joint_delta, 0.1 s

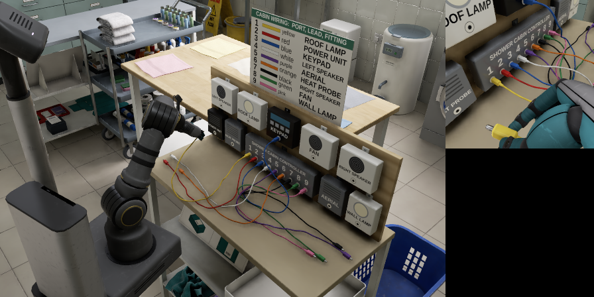R joints 20 31 57 104 102 -66 -1, 553 114 171, 67 22 -71, 3 -96 -26, 2, tips 14 28 104, 14 49 105, 6 37 56. Torso joints 574. Base. Camera -547 -762 1054, 68 48 -56, 57 -82 -1

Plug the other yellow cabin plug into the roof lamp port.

R571514500408556498426498t501508498i501492498m500501499 B500500500
